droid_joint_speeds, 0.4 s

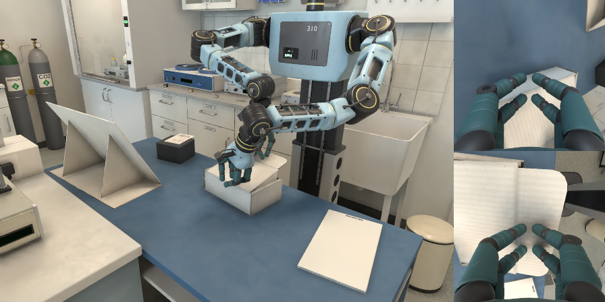R joints 83 12 -109 98 84 -71 -93, 365 15 1007, -7 -1 -100, -100 0 7, 7, tips 19 -11 131, 19 11 131, -19 12 131, -19 -11 131. L joints 46 12 -46 62 61 -80 107, 543 39 985, -4 -43 -90, -20 -88 43, 7, tips 18 11 131, 19 -12 131, -19 -11 131, -19 11 131. Torso joints 887. Base. Camera 1162 582 1407, -69 -62 -38, -67 74 1

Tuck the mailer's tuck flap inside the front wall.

[-0.11, -0.04, -0.04, -0.14, 0.08, 0.04, -0.12, 0.94, 0.000, 0.000, 0.000, 0.000, 0.000, 0.000, 0.000, 0.000, 0.000, 0.000, 0.000, 0.000, 0.00, -0.12, -0.01, -0.26, -0.03, 0.14, -0.02, 0.94, 0.000, 0.000, 0.000, 0.000, 0.000, 0.000, 0.000, 0.000, 0.000, 0.000, 0.000, 0.000, 0.001, 0.000, 0.000, 0.000]
